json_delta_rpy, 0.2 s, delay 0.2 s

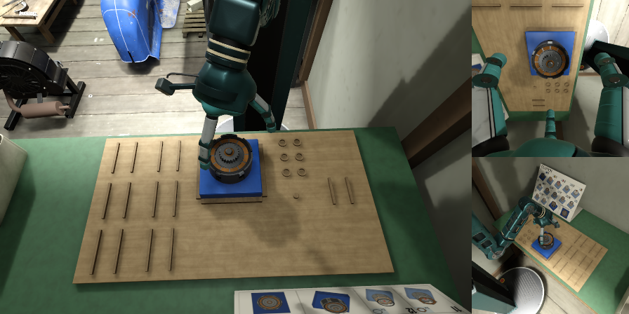R 377 3 1032, 0 0 -100, -97 24 0, 148, tips 0 -85 153, 74 42 153, -73 42 153. Base. Camera 645 93 1450, -45 -12 -89, -24 97 -1

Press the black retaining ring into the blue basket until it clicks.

{"done": true}
